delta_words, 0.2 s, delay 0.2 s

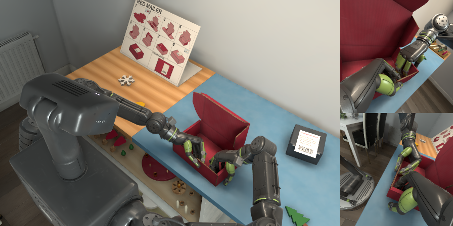R 174 1001 653, -20 94 -26, -68 6 73, 40, tips 15 13 124, 21 64 125, 4 74 125, -12 70 122, -28 62 109. L 114 984 701, 35 52 -78, -89 -10 -46, 0, tips 18 -34 124, 21 -47 124, 4 -46 124, -12 -45 120, -27 -49 109. Base. Camera 1893, 0 72 70, 100 0 0

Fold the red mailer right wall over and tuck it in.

R right 4 down 1 near 3 tipaway 4 tipleft 5 close 40t503537491i499484495m501489498r500495499l501503500 L left 2 down 8 near 3 tipnear 1 open 1t500472488i498514494m501506497r500501499l500500500 B500500500
